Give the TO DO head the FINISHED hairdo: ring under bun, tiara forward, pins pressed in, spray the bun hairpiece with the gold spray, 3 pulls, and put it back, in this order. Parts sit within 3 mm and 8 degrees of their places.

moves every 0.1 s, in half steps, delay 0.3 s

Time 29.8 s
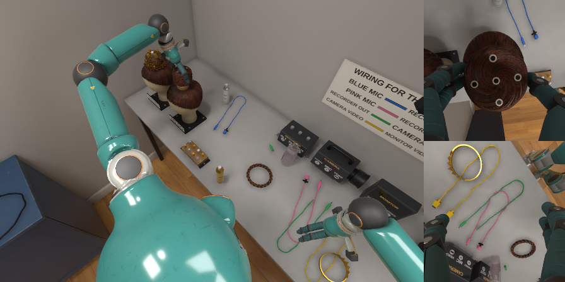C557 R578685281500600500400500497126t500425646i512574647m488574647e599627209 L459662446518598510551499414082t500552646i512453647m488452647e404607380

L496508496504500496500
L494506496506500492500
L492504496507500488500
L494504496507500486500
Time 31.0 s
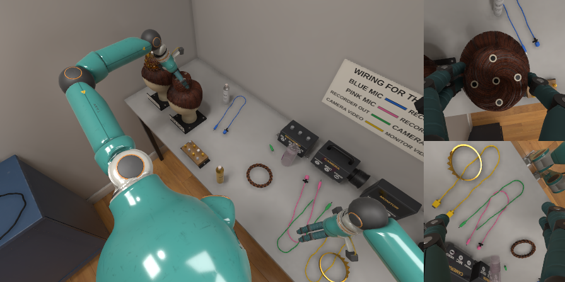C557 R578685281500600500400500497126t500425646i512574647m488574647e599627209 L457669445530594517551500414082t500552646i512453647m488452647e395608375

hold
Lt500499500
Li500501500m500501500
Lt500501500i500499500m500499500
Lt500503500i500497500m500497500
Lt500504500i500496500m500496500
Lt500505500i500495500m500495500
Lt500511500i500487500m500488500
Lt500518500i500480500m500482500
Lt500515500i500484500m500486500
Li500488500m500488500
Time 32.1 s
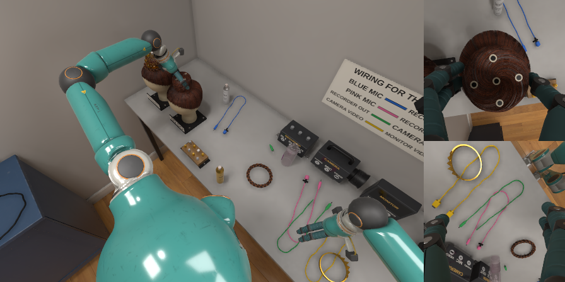C557 R578685281500600500400500497126t500425646i512574647m488574647e599627209 L457669445530594517551500414091t500556646i512449647m488448647e395608375

Lt500503500
Li500497500m500496500
hold
hold
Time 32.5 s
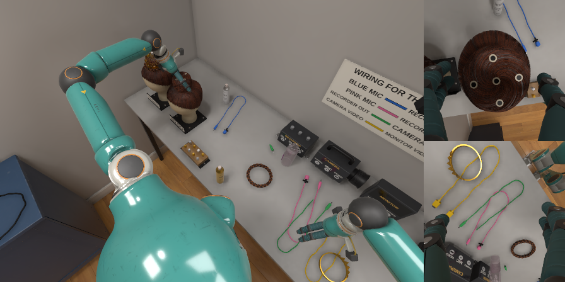C557 R578685281500600500400500497126t500425646i512574647m488574647e599627209 L457669445530594517551500414126t500572646i512429647m488430647e395608375

L500496500
L500476500
L500452500
L502430498
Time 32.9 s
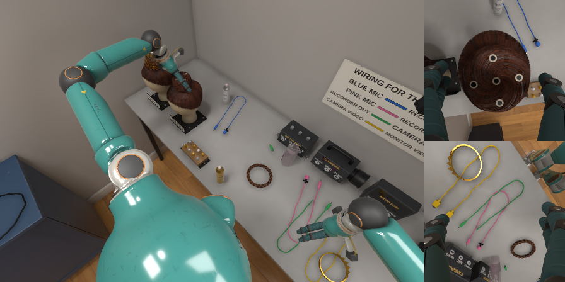C557 R578685281500600500400500497126t500425646i512574647m488574647e599627209 L457669445530594517551500414126t500573646i512428647m488428647e395608375

L507422490500498502500
L532442466498494504500
L559474439496492506500
L572498426496492506500
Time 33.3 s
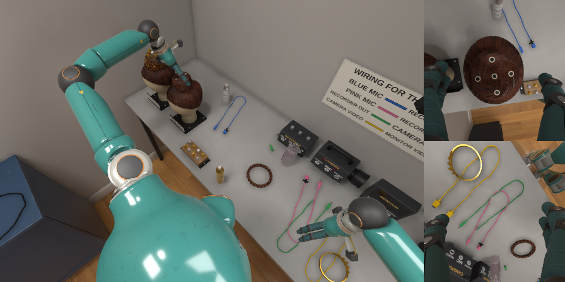C557 R578685281500600500400500497126t500425646i512574647m488574647e599627209 L458656444530594518552500414126t500573646i512428647m488428647e395606374

L576508424496494506500
L574516424496494506500
L572520424496494504500
L574520424494494504500e539496520
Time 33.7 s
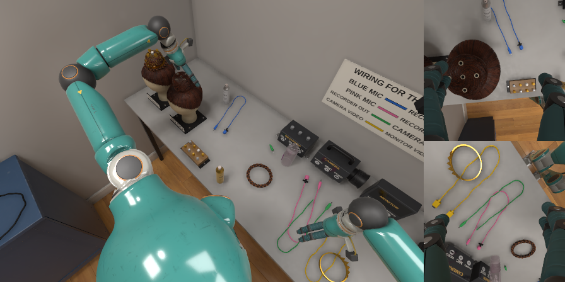C557 R578685281500600500400500497126t500425646i512574647m488574647e599627209 L472653430525595517556500417126t500573646i512428647m488428647e398606376

L574520424494494504500e545492522
L574520426496494504500
L572520424496494504500
L572520424496494504500
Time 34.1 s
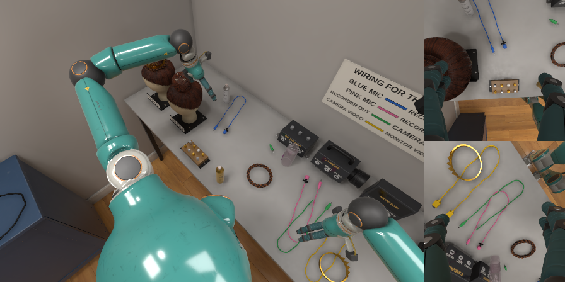C557 R578685281500600500400500497126t500425646i512574647m488574647e599627209 L488657413520597515560500420126t500573646i512428647m488428647e405605380

L574520424496494504500
L574520426494494504500
L574520426494494504500e587492516
L572520424496494504500e591494511
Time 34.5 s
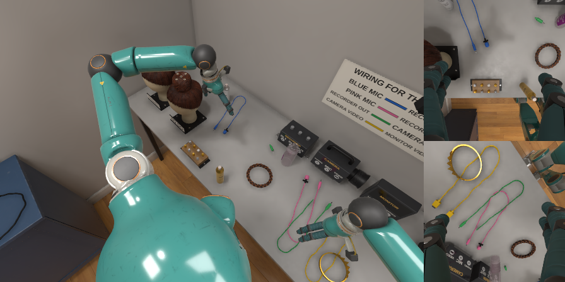C557 R578685281500600500400500497126t500425646i512574647m488574647e599627209 L503662397516598514563500423126t500573646i512428647m488428647e419605385

L572518424496494504500e594498507
L574518424494494504500
L574522426494492504500
L572530428494492504500
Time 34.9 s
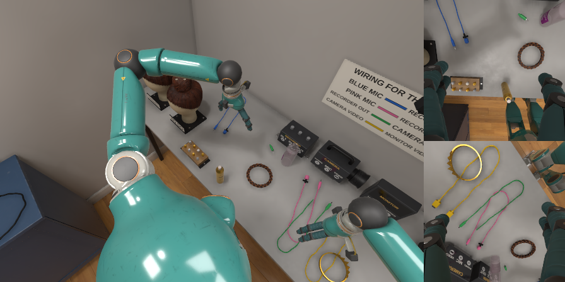C557 R578685281500600500400500497126t500425646i512574647m488574647e599627209 L519666381512599511567500426126t500573646i512428647m488428647e439604388

L569540430496494504500
L559558437494494504500
L551574447494492504500e575532484
L538588464494492504500e561540487
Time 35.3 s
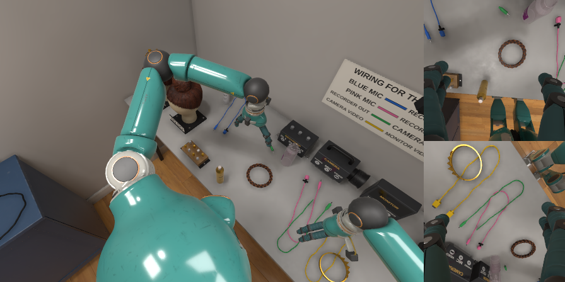C557 R578685281500600500400500497126t500425646i512574647m488574647e599627209 L535672365508599508571500429126t500573646i512428647m488428647e460607386

L527596475494492504500e546550490
L513604487494492504500e532558496
L506604496496494502500e522558499
L500608500496494502500e516564499
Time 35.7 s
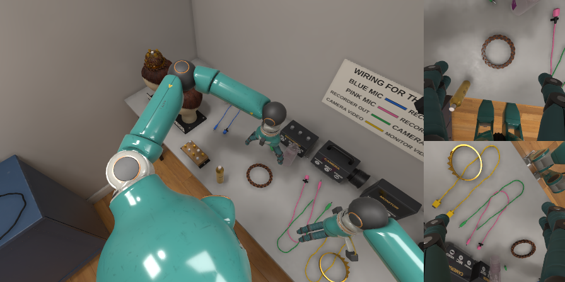C557 R578685281500600500400500497126t500425646i512574647m488574647e599627209 L543691356503600504575501434126t500573646i512428647m488428647e474616383

L502598502496494502500e514558495
L502580502496494502500
L500560500
L500530500
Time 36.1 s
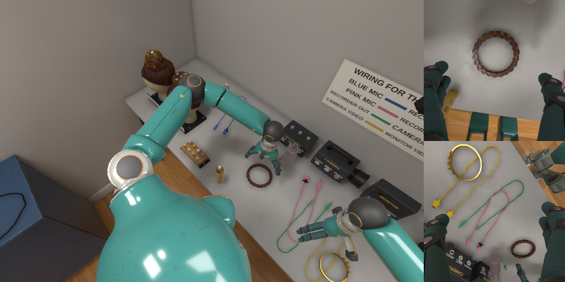C557 R578684281500600500400500497126t500425646i512574647m488574647e599627209 L544713356501600501578500437126t500573646i512428647m488428647e479628382

L498508500500500500500
hold
hold
L502500500
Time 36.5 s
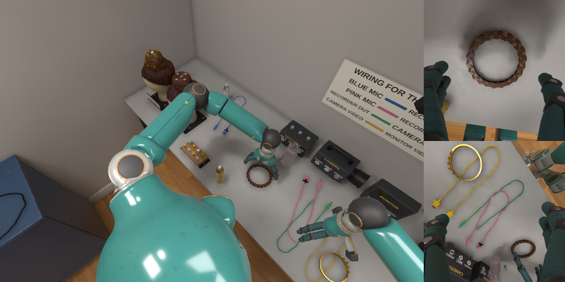C557 R578685281500600500400500497126t500425646i512574647m488574647e599627209 L544721356500600500579500438126t500573646i512428647m488428647e480633382

hold
L502510498
L502528498
L502542498
L502548498
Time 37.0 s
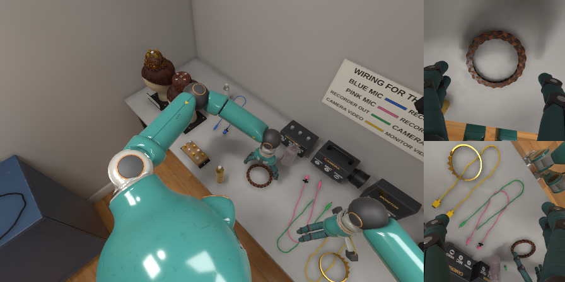C557 R578685281500600500400500497126t500425646i512574647m488574647e599627209 L544721356500600500579500438126t500573646i512428647m488428647e480634382

L502548500
L502544500
L500532500
hold
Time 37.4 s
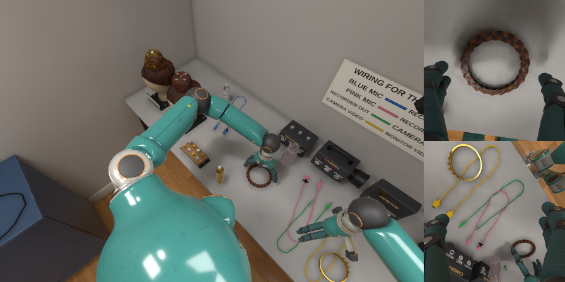C557 R578685281500600500400500497126t500425646i512574647m488574647e599627209 L544730355500600500579500438126t500573646i512428647m488428647e482640380

L500504500
hold
L500500500
Lt500492500i500508500m500508500
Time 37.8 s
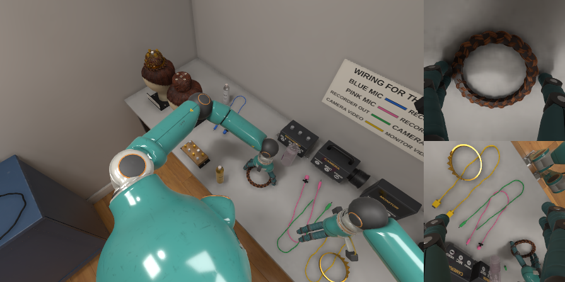C557 R578685281500600500400500497126t500425646i512574647m488574647e599627209 L544735355500600500579500438126t500573646i512428647m488428647e482643379

Lt500489500i500511500m500511500
Lt500489499i500511499m500511499
Lt500496500i500498500m500498500
Lt500501501i500498501m500498501
hold
Lt500500501i500504501m500504501
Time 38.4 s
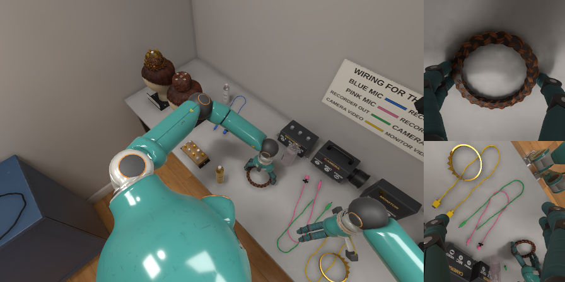C557 R578685281500600500400500497126t500425646i512574647m488574647e599627209 L544735355500600500579500438115t500567645i512435646m488435646e482643379

hold
Li500503500m500503500
Li500501500m500501500
hold
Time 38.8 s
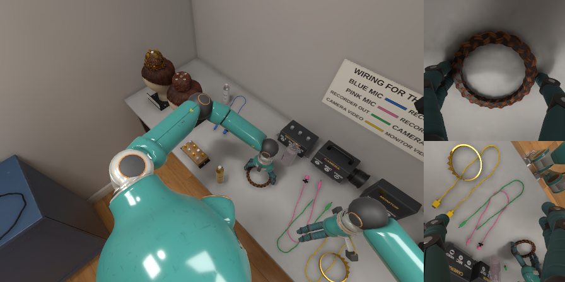C557 R578685281500600500400500497126t500425646i512574647m488574647e599627209 L544735355500600500579500438118t500568646i512434647m488434647e482643379

Lt500498500
L500488500
L500466500
L500440500
L500422500
L498408502
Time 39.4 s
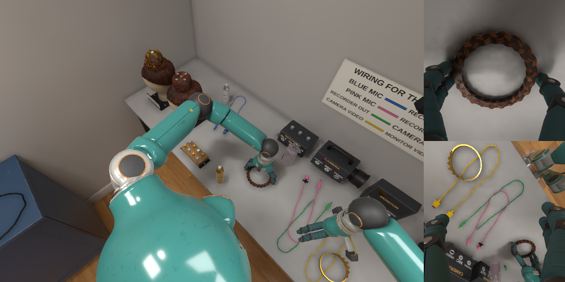C557 R578685281500600500400500497126t500425646i512574647m488574647e599627209 L544733355500600500579500438116t500568646i512434647m488434647e482641380

L492400506
L483396515e471432514
L473398525
L462406538
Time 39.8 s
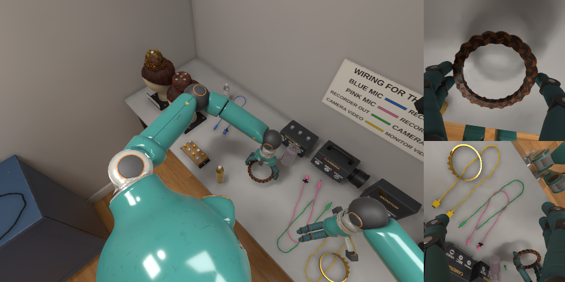C557 R578685281500600500400500497126t500425646i512574647m488574647e599627209 L544716355500600500579500438116t500567646i512434647m488434647e478630383

L453418551
L443430559
L437442565
L433450570
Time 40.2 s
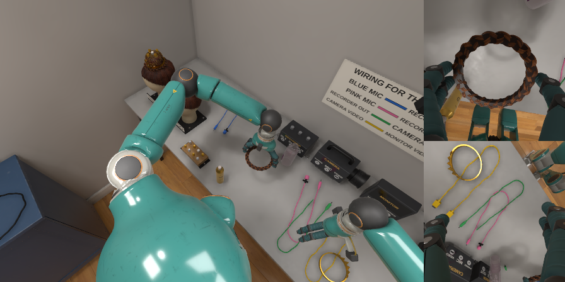C557 R578685281500600500400500497126t500425646i512574647m488574647e599627209 L538695362500600500579500439116t500567646i512434647m488434647e467617386

L432454572
L430456574e418476502
L430456574e422476498
L430454574
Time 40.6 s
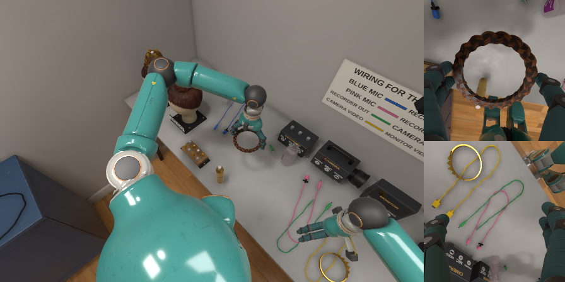C557 R578685281500600500400500497126t500425646i512574647m488574647e599627209 L524683376500600500579500439116t500567646i512434647m488434647e449612390

L430458572
L432454572
L432456572
L430458572i500501500m500501500
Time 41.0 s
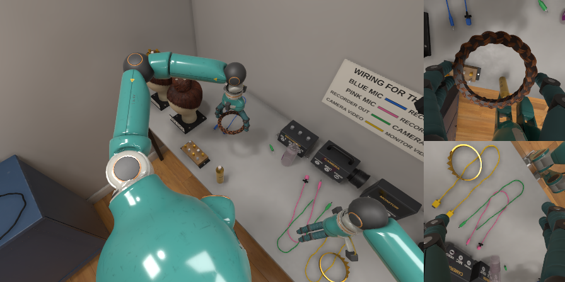C557 R578685281500600500400500497126t500425646i512574647m488574647e599627209 L509673392500600500579500439116t500567646i512434647m488434647e432608389

L430458574
L432456574
L432456572
L432456572e473488487
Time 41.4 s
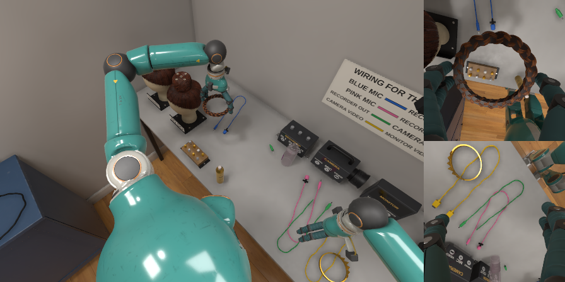C557 R578685281500600500400500497126t500425646i512574647m488574647e599627209 L494664407500600500579500439116t500567646i512435647m488435647e421606386

L430456574m500501500
L430458574
L430464574t500498500i500501500
L432480574
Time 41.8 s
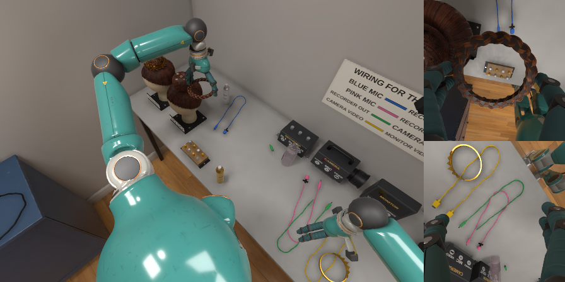C557 R578685281500600500400500497126t500425646i512574647m488574647e599627209 L479654423500600500579500439115t500567646i512435647m488435647e415605384

L434506572
L447530555i500502500m500502500
L471544530
L491538511502500500500
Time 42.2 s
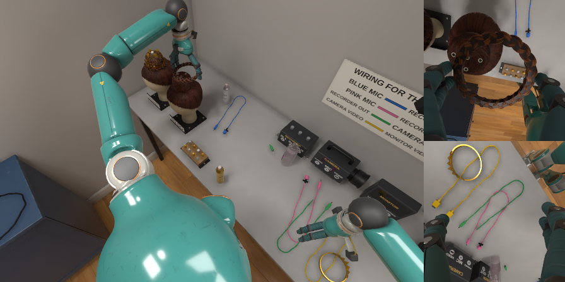C557 R578685281500600500400500497126t500425646i512574647m488574647e599627209 L463648439500600500579500439115t500567645i512435647m488435647e415605384

L498520502i500501500
hold
hold
L502510500
